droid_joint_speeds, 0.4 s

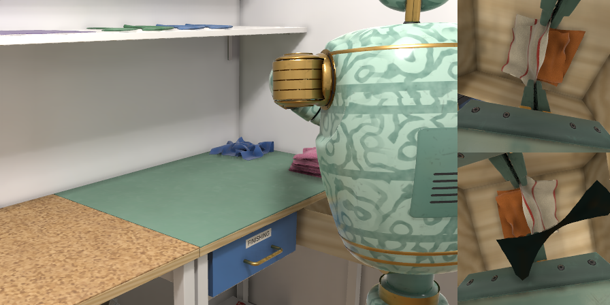R joints 34 25 -38 93 89 -112 -57, 443 -133 754, -9 33 -94, 76 63 15, 3. L joints 90 -8 -124 89 96 -76 76, 370 -48 755, 11 10 -99, -76 -63 -15, 4. Torso joints 304. Base. Camera -1007 580 1312, 95 -17 -24, -18 -98 0

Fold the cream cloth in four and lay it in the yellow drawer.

[-0.22, 0.11, 0.06, 0.09, -0.11, 0.15, -0.16, 0.99, -0.32, -0.07, 0.11, -0.14, -0.17, -0.21, 0.11, 0.95, 0.002, 0.000, 0.000, 0.000]
